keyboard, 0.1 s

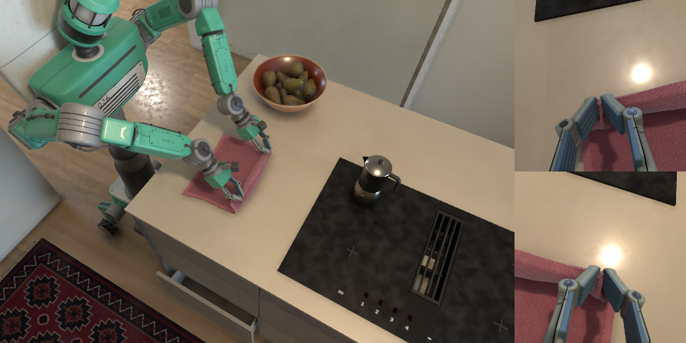R -61 1101 639, 58 76 -28, -43 0 -90, 5. L 36 1099 834, 58 77 -28, -44 0 -90, 5. Base. Camera 1166, 0 83 56, 100 0 0

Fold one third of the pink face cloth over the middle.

R> a10 f5 w5 k1 l2 x5 L> a9 f5 w5 k1 l2 x2
